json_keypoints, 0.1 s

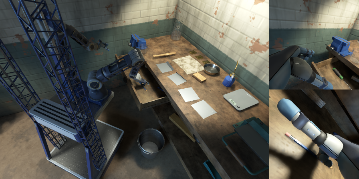R 577 -379 706, -4 6 -100, 66 -74 -7, 55, tips 103 3 28, 22 112 90, 5 30 61, -8 27 57. L 620 1 1028, 51 -65 -56, -79 -61 -1, 81, tips 13 10 103, 18 -89 104, 3 -89 105, -11 -90 102. Camera -486 -771 1822, 64 28 -72, 41 -91 1
{"right": {"points": [582.1, -385.6, 825.9, 552.3, -350.9, 708.7, 602.3, -406.9, 703.6], "thumb": [102.8, 3.2, 28.2], "index": [22.0, 112.5, 90.2], "middle": [4.5, 29.7, 60.9], "ring": [-8.1, 27.1, 56.6]}, "left": {"points": [558.8, 79.5, 1095.4, 580.7, -29.5, 1027.8, 660.1, 32.2, 1028.8], "thumb": [12.6, 10.3, 103.3], "index": [17.8, -89.0, 104.3], "middle": [3.3, -89.5, 105.3], "ring": [-10.6, -90.1, 102.1]}}

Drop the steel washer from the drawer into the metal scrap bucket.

{"right": {"points": [586.8, -389.3, 842.8, 557.2, -355.1, 725.4, 607.2, -411.0, 720.6], "thumb": [102.8, 2.9, 28.4], "index": [22.2, 112.8, 90.0], "middle": [4.5, 29.3, 61.4], "ring": [-8.1, 26.8, 57.1]}, "left": {"points": [558.7, 79.4, 1095.3, 580.7, -29.6, 1027.8, 660.1, 32.1, 1028.9]}}
